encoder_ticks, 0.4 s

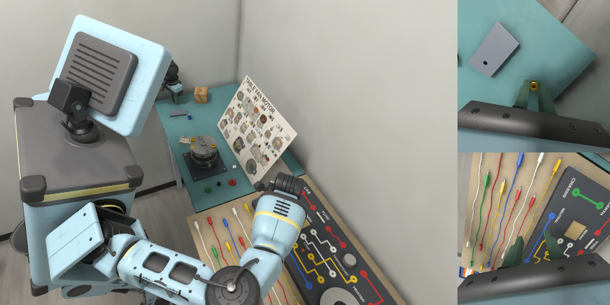R joints 139 58 -118 100 -77 84 -83, 496 -355 1013, -1 -1 -100, 86 52 -1, 42. L joints 109 65 -103 67 95 -74 16, 519 563 869, 1 0 -100, -26 97 0, 18. Torso joints 440. Base. Camera 158 -608 1794, 35 56 -75, 87 -50 3
3631,2703,709,3183,1170,2999,1103,42,3291,2785,871,2808,3133,1208,2234,18,440,0,0,2048

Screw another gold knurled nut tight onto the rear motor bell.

3633,2703,710,3182,1170,3001,1102,42,3372,2806,854,2910,3123,1158,2401,0,439,0,0,2048
